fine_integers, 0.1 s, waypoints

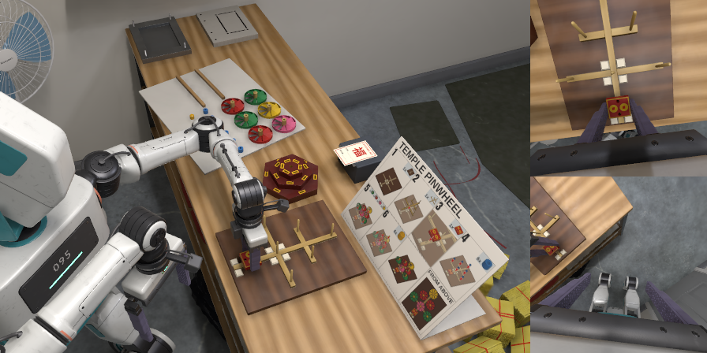R 372 32 236, 0 0 -100, 0 -100 0, 128. L 408 328 42, -1 1 -100, 74 -67 -1, 49. Base. Camera 782 -336 1160, -31 62 -73, 90 44 0
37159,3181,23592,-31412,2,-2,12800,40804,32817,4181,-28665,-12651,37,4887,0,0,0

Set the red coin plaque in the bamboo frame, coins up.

37115,3234,23593,-31413,1,-6,12800,40818,32837,3677,-28777,-12694,-27,6187,0,-2,-4
